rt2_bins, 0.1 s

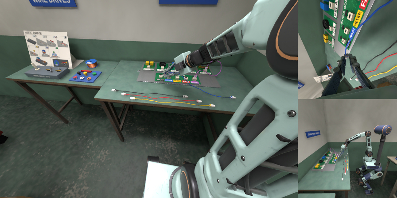R 555 122 942, 47 53 -71, -51 -49 -71, 15. Base. Camera -1 147 1287, 68 11 -73, 16 -99 0

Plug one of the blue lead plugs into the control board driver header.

0 133 126 132 107 114 137 255 128 128 128
